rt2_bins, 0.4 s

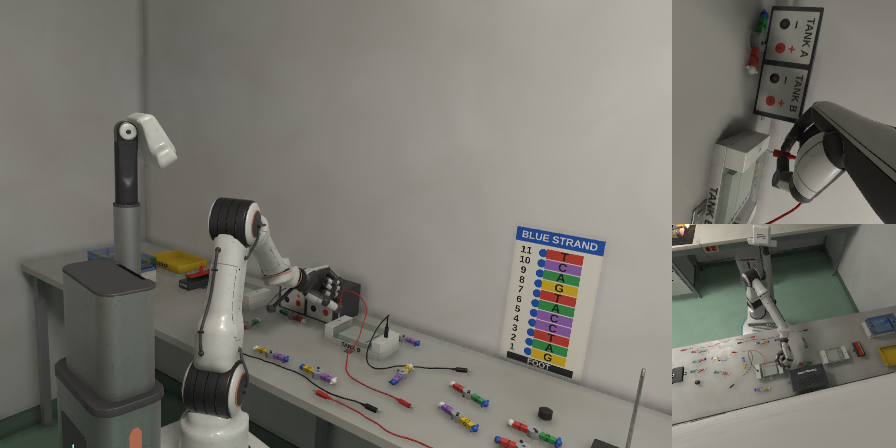R 666 197 101, 61 -60 -52, 71 70 1, 0, tips 25 51 154, 26 79 156, 9 64 89, -14 61 80, -31 59 72. Base. Camera -521 -884 720, 71 68 -21, 70 -71 7

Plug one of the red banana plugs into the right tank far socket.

0 128 128 123 128 128 128 255 128 128 128 128 128 128 128 128 128 128 128 128 128 128 128 128 128 128
